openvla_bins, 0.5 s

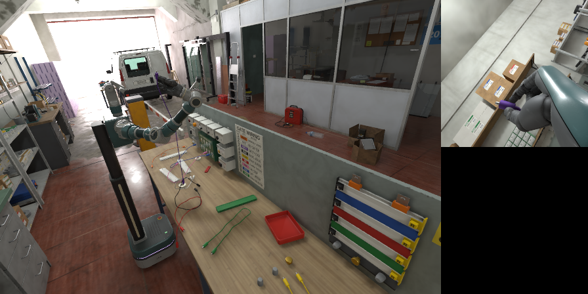R -298 -334 1029, -47 -9 -88, -77 -45 46, 0, tips 16 36 124, 16 59 125, 7 45 63, -10 43 56, -22 42 51. Base. Camera 1763, -11 -89 -44

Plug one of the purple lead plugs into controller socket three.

125 131 120 143 107 110 0 128 128 128 128 128 128 128 128 128 128 128 128 128 128 128 128 128 128
